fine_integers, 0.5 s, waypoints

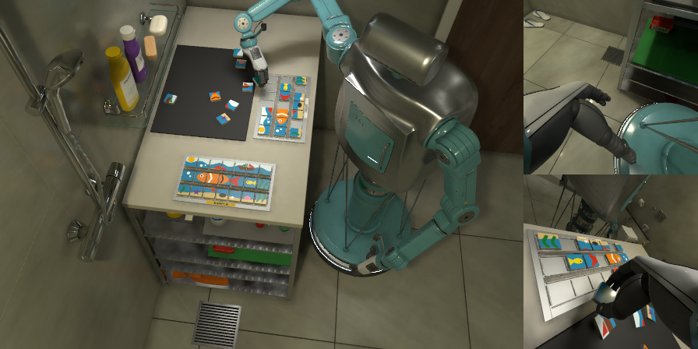R 211 -509 864, 0 0 -100, 16 99 0, 35, tips 14 21 125, 21 71 126, 4 72 126. L 213 190 472, -42 -51 -75, -87 -3 50, 96, tips 15 12 123, 21 -106 124, 4 -106 125. Base. Camera 954 572 2219, -31 -44 -84, -82 57 0
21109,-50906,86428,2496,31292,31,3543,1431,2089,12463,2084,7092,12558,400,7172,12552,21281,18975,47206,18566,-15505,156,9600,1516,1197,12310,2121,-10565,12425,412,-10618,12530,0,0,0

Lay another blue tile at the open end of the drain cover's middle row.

13951,-49152,86395,-7053,30642,17,2041,1502,3298,12261,2044,6278,12423,418,6772,12459,21280,18979,47205,18565,-15505,156,9600,1514,1197,12310,2122,-10565,12425,412,-10618,12530,-6,-8,0
